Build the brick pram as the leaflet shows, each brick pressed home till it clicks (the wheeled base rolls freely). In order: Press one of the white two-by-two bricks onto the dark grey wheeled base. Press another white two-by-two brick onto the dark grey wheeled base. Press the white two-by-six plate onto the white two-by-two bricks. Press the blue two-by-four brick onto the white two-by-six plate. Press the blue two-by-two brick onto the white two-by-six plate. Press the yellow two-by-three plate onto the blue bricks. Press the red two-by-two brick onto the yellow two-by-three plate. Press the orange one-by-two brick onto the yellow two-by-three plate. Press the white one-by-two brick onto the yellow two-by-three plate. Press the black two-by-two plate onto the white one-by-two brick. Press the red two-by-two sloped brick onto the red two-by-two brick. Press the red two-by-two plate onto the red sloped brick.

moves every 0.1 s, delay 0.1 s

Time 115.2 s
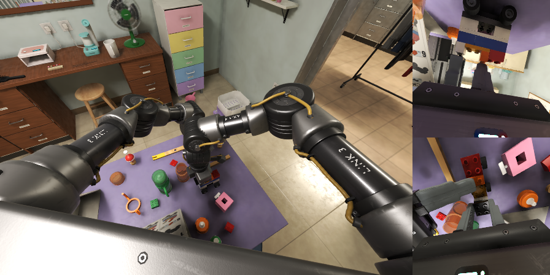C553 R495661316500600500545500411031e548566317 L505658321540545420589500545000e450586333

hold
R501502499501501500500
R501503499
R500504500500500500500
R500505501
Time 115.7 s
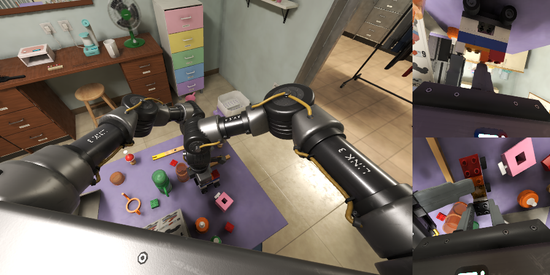C553 R495662315500600500544500410031e548566317 L505658321540545420589500545000e450586333

R500506500
R500508500
R500509501
R501510501
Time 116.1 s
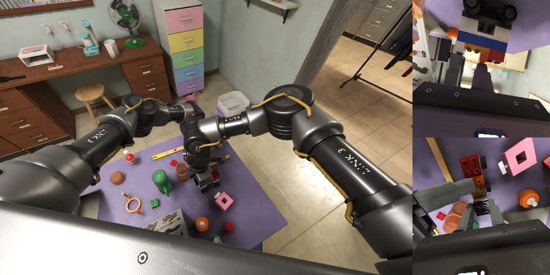C553 R495663316500600501544501410031e548567317 L505658322540545420589500545000e450586333

R501505500
R501504500
R500502500
hold
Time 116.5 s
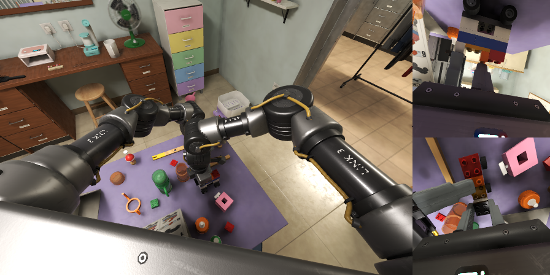C553 R495663316500600500544500410031e548567316 L505658321540545420589500545000e450586333

hold
hold
R501502500500500500515
hold
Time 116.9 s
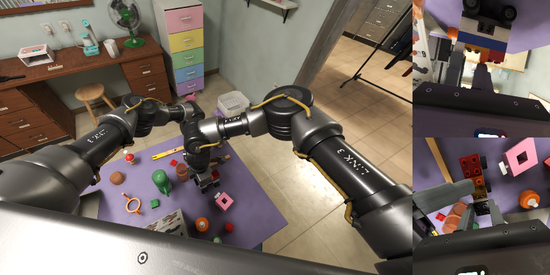C553 R495663315500600500544500410034e548567316 L505658321540545420589500545000e450586333

hold
hold
R500495499500500500504 L500497501501502501500
R502485497500499500500 L499487502504504502500
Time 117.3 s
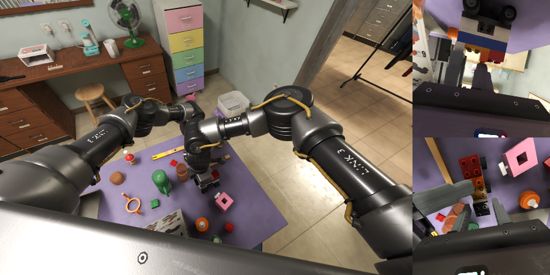C553 R495662315500600500544500410050e549567316 L505657321538547420590501543000e451585333

R510483488500495500500 L496483506507507503500
R521490474500490500500e519484505 L491491512510510504500
R528498464500487500500 L488501516512512505500
R531504461500485500500 L487506519513513504500
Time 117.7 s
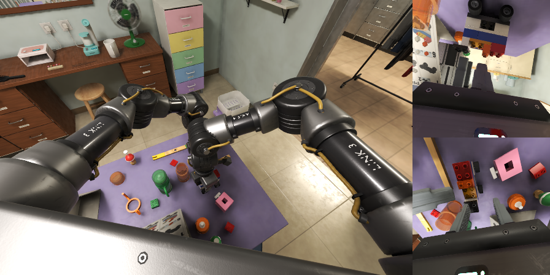C553 R502657306500600501555501416050e555562318 L502653326526558423595500532000e453576336

R530509460499485500500 L486507520514513504500
R528513459499485499500 L485508521514513503500
R526516460500485499500 L485507520514512502500
R525517460500485500500 L485507519514512502500
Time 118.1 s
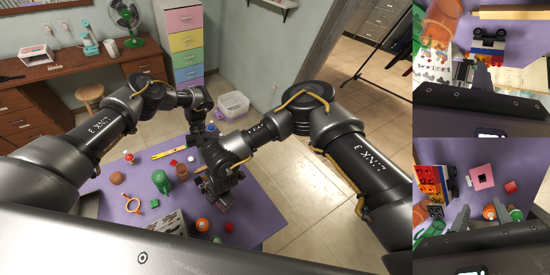C553 R514661290500600501571501430050e560567318 L495656334510573432599500515000e458570336

R525519461499486500500 L484507517514513502500
R524522464500487499500 L484507515514513501500
R518525473500490499500 L482506514514512500500e481479507
R509525484500494500500 L481506513514512499500e477480506
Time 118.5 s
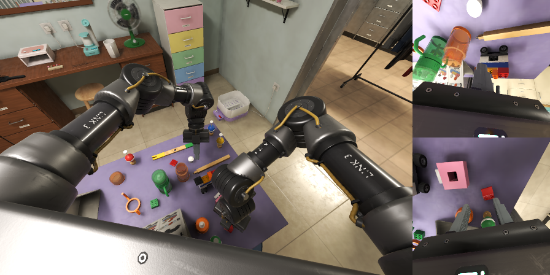C553 R523670275500600501583500444050e561578316 L488658340498585447600500497000e454565338

R503520494 L479505512514512499500e475485506
R501511498 L480505510514513498500e470490504
L480504509514513498500e469490503
L479504508514512497500
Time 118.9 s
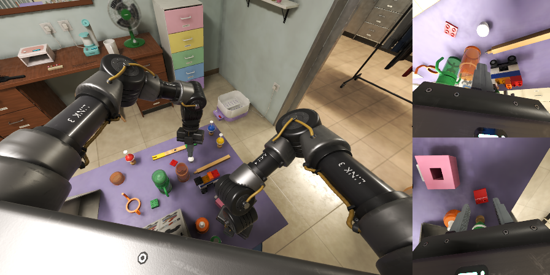C553 R524675274500600501584501446050e562583314 L480660344493594466598500479000e443561340

L478504507514512496500
L479504507513512495500
L479504507513513495500
L480504507513512495500
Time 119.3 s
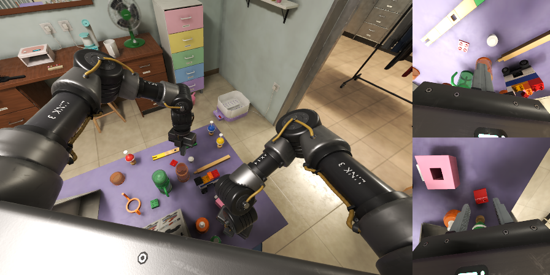C553 R524675274500600501584501446050e563583314 L470662348495599489592500460000e429558340

L482503505511511495500e466498496
L486502504508509496500e470502495
L491502503505505497500
L497502502503502498500
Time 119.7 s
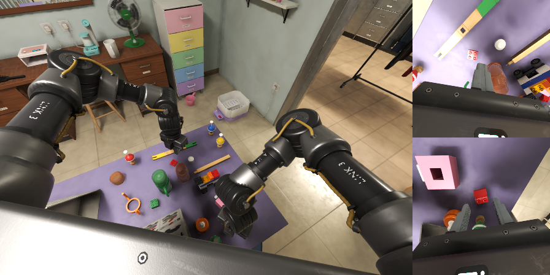C553 R524675274500600501584500446050e563582314 L466662349499600499587500451000e418558338

hold
hold
hold
R500511500
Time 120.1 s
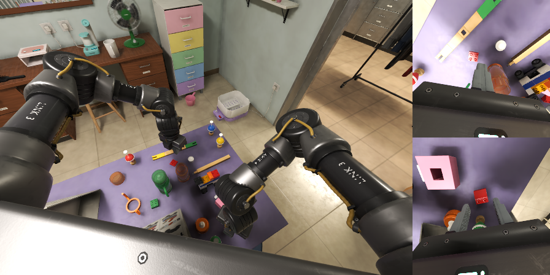C553 R524675274500600501584501446050e562582314 L465662350500600500587500450000e417559338

R500521500499499500500 L499501500
R501525500
R501523500
R500518500e507515493
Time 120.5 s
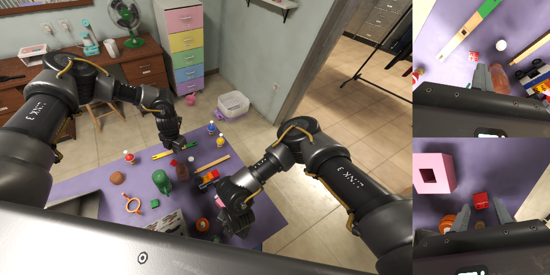C553 R524683274500600500584500446050e565589311 L465662350500600500587500450000e417559338

R500512500e507513493
R500506500e505507496
hold
hold
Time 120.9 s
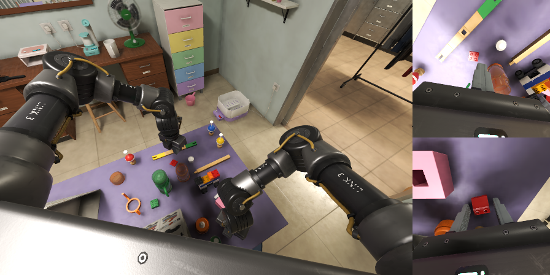C553 R524686274500600500584500446050e568594309 L465662350500600500587500450000e417559338

R500501500500500500460
R500501500500500500460
R500501500500500500460
R500501500500500500460
R500501500500500500467
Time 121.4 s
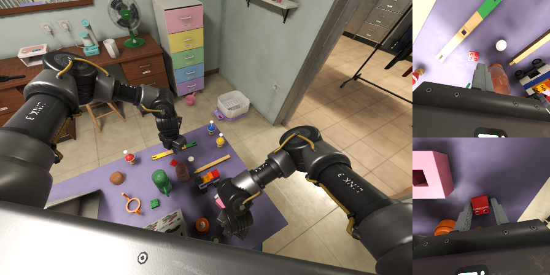C553 R524686274500600500584500446031e568594309 L465662350500600500587500450000e417559338

hold
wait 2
R500488500 L494507500500499501524
R500473501 L489515501500497501540
R497460507500502500500 L486524502500496500540
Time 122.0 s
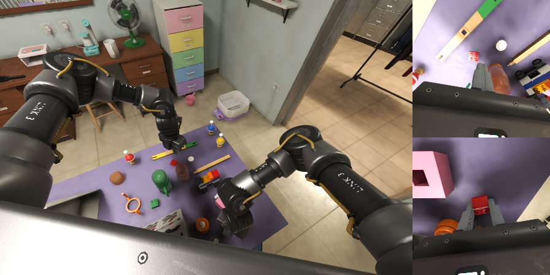C553 R524683274500600500584500446031e567590311 L464664350499600500587501451006e416560337

R494456516500506499500 L486529502500497500537
R489461529500510499500e491446517 L490527501500498500500
R486469540500514500500e495443514 L496521500
R484476546500516500500e502454510 L500512500
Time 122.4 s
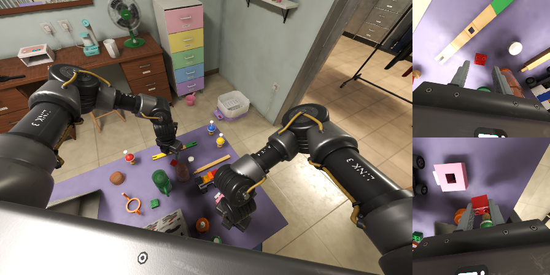C553 R521664284500600500577500436031e564571317 L459675350499600499589500455050e415568336

R485479550500516500500e506464506
R486484551500516501500
R486486553500516501500
R487488552500515500500
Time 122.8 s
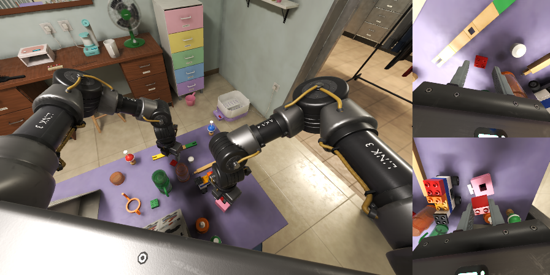C553 R515658303500600500562500422031e566561319 L459676350499600500589500455050e415568336

R488490550501515500500
R490499539501512500500
R494508526501507500500
R497509512501503500500
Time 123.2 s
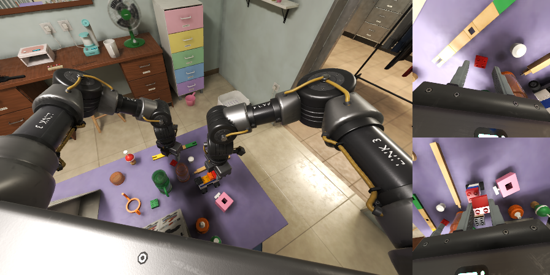C553 R510655321500600500546499411031e564560319 L459676350499600500589500455050e415568336

hold
hold
hold
hold
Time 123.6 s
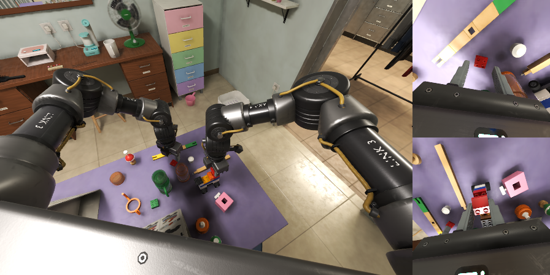C553 R510656323500600500545500411031e563560319 L459676350499600500589500455050e415568336

R500505500
R501509500
R501510501
R501510501
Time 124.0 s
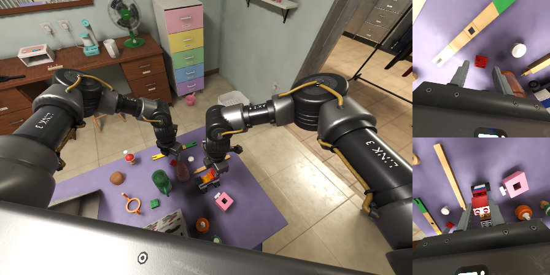C553 R510658323500600500545500411031e563562319 L459676350499600500589500455050e415568336

R500508500
R499506499
R499504500
hold
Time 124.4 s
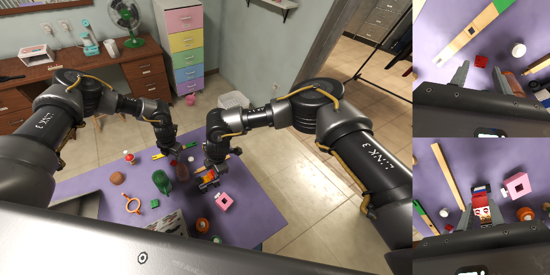C553 R510661323500600500545500411031e563564318 L459676350499600500589500455050e415568336

hold
hold
R500501500499501501500
hold
R500502500
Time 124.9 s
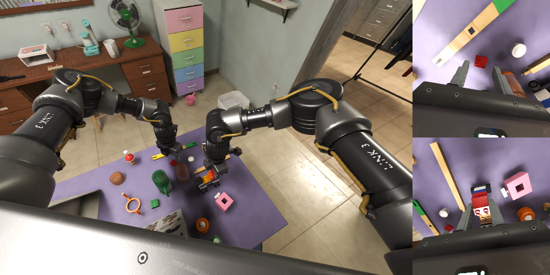C553 R510661323500600500544500410031e563564318 L459676350499600500589500455050e415568336

R500503500
R500505500
R500506500
R500508500
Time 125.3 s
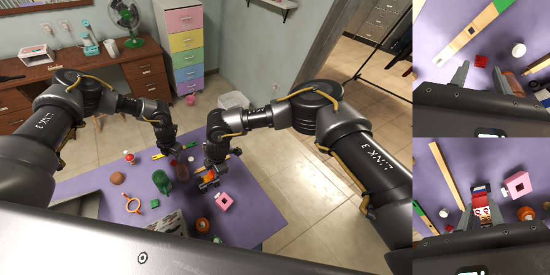C553 R510662323499600500544500410031e563565319 L459676350499600500589501455050e415568336

R500510500
hold
hold
R501505500
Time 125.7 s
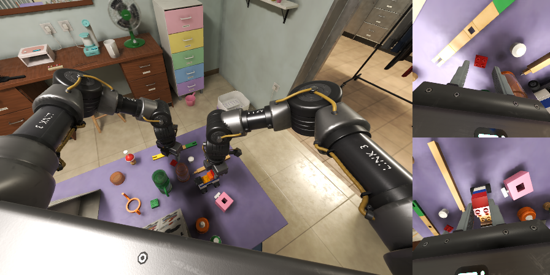C553 R510663323499600500544500410031e563565319 L459676350499600500589501455050e415568336

R501503500
R501502500
hold
R500502500
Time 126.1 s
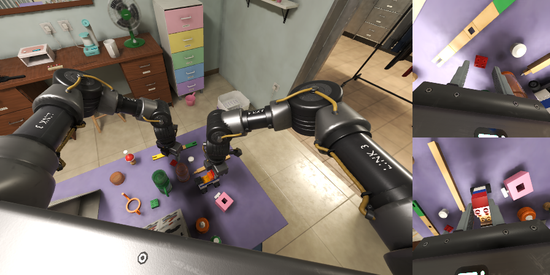C553 R510662323499600500544500410031e563565318 L459676350499600500589500455050e415568336

hold
hold
hold
R500502500500499500515
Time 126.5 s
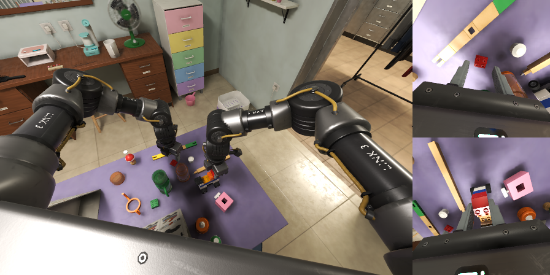C553 R510662323499600500544500410031e563565318 L459676350499600500589500455050e415568336

hold
hold
hold
hold
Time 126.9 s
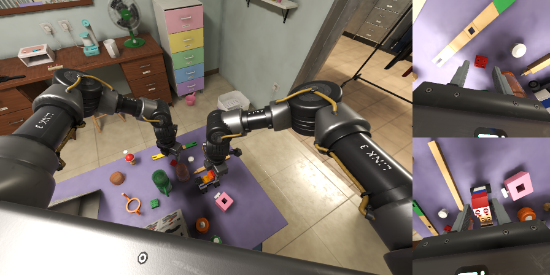C553 R510663323499600500545500411046e563565318 L459676350499600500589500455050e415568336

hold
R500500500 L500503500
R500493500e499486502 L500511500
R500485500e502482502 L500519500
R500481500e503481502 L500524500
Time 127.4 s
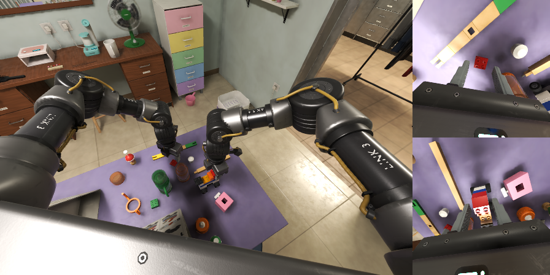C553 R510659323499600500545500411046e563562319 L459681350499600500589500455050e416571336

R501483500 L500523501
R501490500 L500518500
L500511500
L500506500
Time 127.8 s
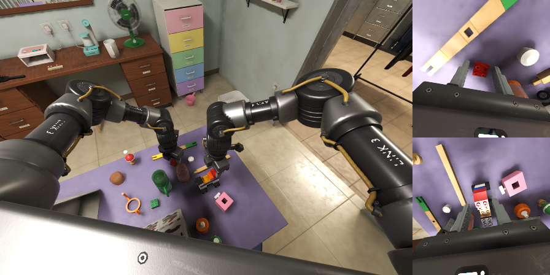C553 R510654323499600500545500411046e564558319 L459687350499600500589500455050e418576335

hold
hold
L500501500500500499460
L500501500500500499460
L500501500500500500460
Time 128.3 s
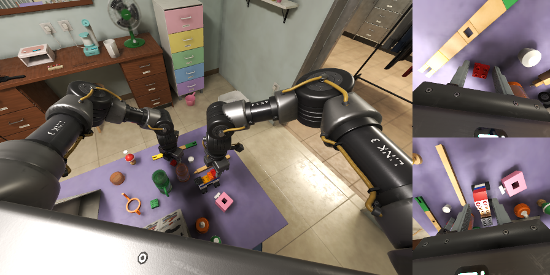C553 R510655323499600500545500411046e564559319 L459687350500600500589500455048e417576335

L501501500500500500460
hold
L500501500
hold
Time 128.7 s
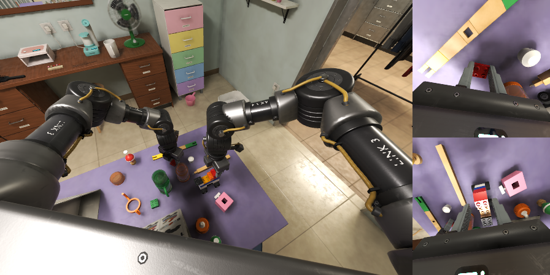C553 R510655323499600500545500411046e564559319 L459687350500600500589500455031e417577335

hold
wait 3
R514497501 L500487500e498484504
R529494502 L502472500
R544493503 L510459500500502500500
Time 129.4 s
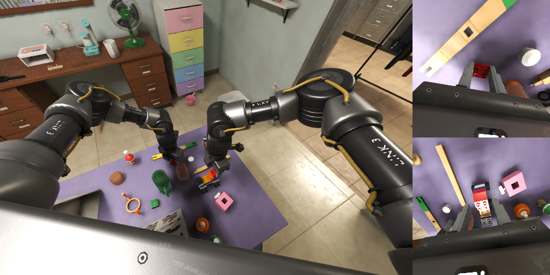C553 R514653323500600500545500411046e570557319 L459683350500600500589500455031e417572336

R550495501 L520456497500504501500
R553497501 L534463496500507501500
R552500500e546489491 L546474494499510500500e536480509
R551504499 L553481494499511500500e545483508
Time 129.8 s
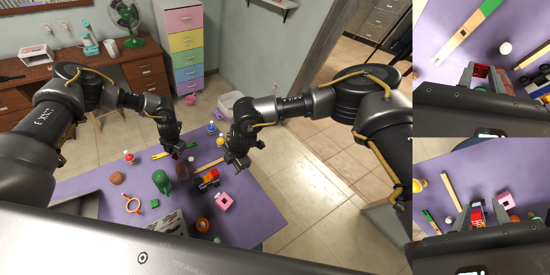C553 R534651324499600500545500411046e589554316 L469667349500600500586500448031e424562339

R548505498 L554481493500512500500e548484506
R542506498 L553481487500513500500e546483503
R533504499500501499500 L549480481500515500500e543484501
R518503499 L542481472500517500500
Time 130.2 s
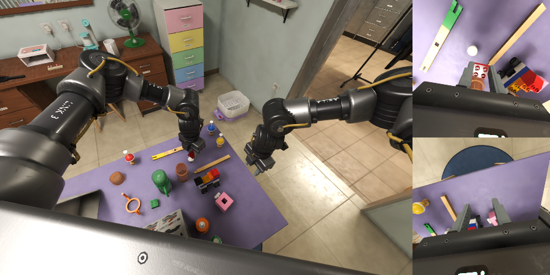C553 R552653323499600500545500411046e604553311 L491659345500600500575500434031e442557340

R506501499 L534482464500519500500
L527483460500519500500
R499501500 L522486460500518500500
L517497468499514500500
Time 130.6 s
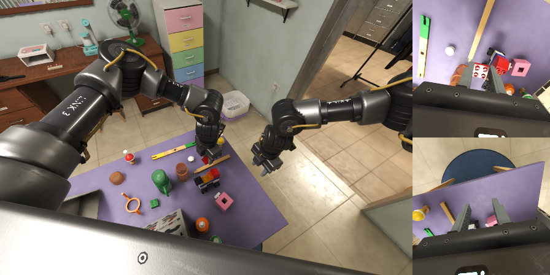C553 R555653323500600500544500410046e606553311 L505651330500600500555501416031e455552339

L511508478499510500500
L505510489
hold
hold
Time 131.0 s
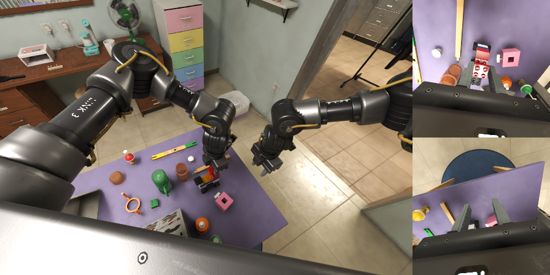C553 R555653323500600500544500410046e605553311 L509652322500600500544500410031e458554338

hold
hold
L500508500e502499500
L499514500500499500500e502502499
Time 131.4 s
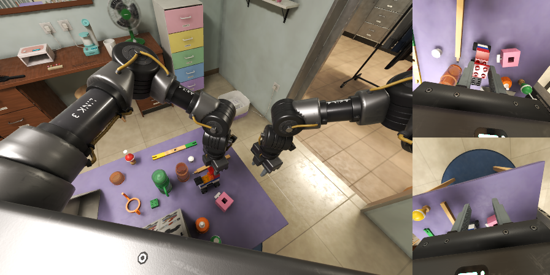C553 R555653323500600500544500410046e605553311 L509652323500600500545500410031e459554338

L499512500e500504500
L499508500e500501500
hold
hold
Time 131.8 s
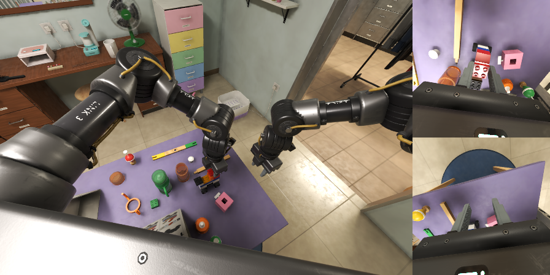C553 R555653323500600500544500410046e605553311 L508656322500600500545500411031e459556338

hold
hold
hold
L501502499
L501503499
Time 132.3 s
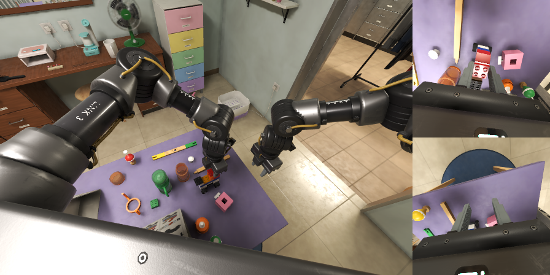C553 R555653323500600500544500410046e605553311 L509657322500600500545500411031e459557338

L500504500
L500505500
L500507500
L499508500
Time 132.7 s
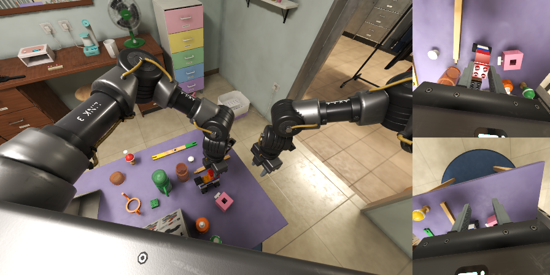C553 R555653323500600500544500410046e605553311 L509657323500600500545500411031e460557338

L499510500
hold
hold
L498508499500500500500
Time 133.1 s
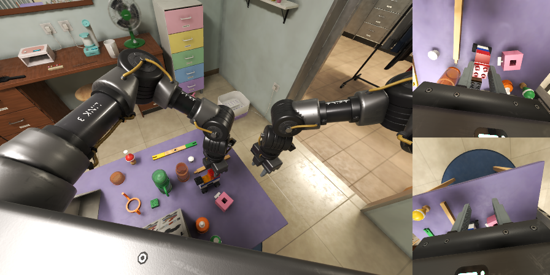C553 R555653323500600500544500410046e605554311 L509657323500600500545500411031e460557338

L498506499
L499506500
hold
hold
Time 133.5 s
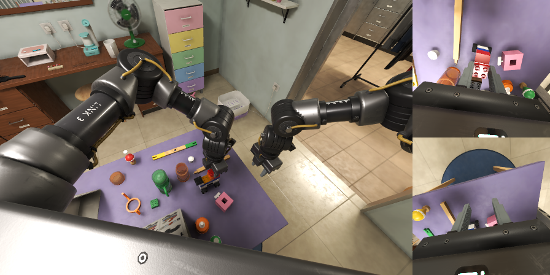C553 R555653323500600500544500410046e605553311 L509657323500600500545500411031e459557338

hold
L500502500
L500500500
L500499500
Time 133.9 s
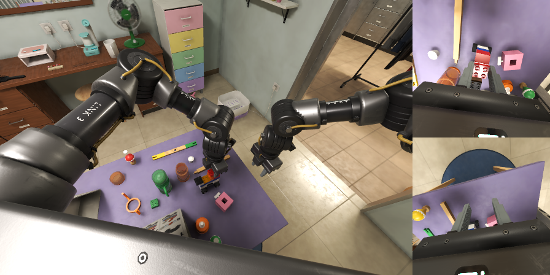C553 R555653323500600500544500410046e605553311 L509657322500600500545500411031e460557337

L500499500
hold
hold
hold
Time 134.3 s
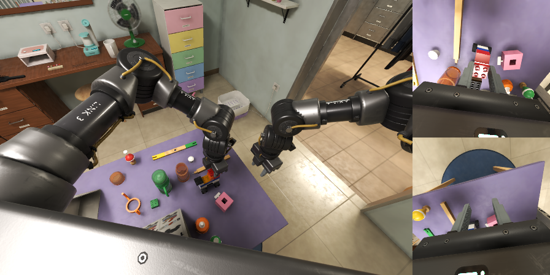C553 R555653323500600500544500410046e605553311 L509657323500600500545500411031e459557338

L499502501
hold
L499503500
L500504500
L500506500
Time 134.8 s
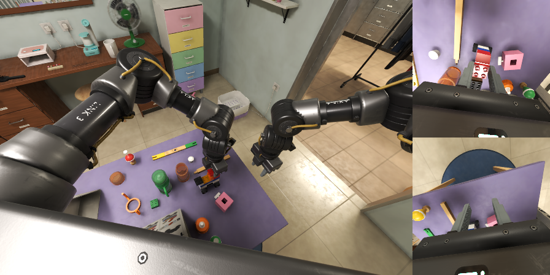C553 R555653323500600500544500410046e605553311 L509657323500600500545500411031e459557338

L500507500
L500508500
L499510500
hold
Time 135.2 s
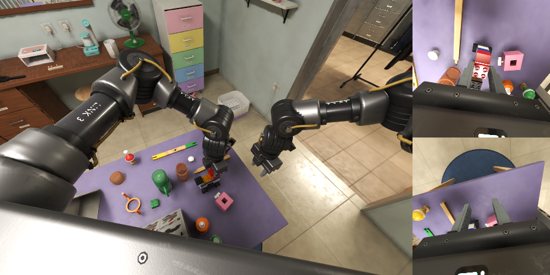C553 R555653323500600500544500410046e605554311 L509658323500600500545500411031e459558338

hold
L499504499
L499502500
L500502500
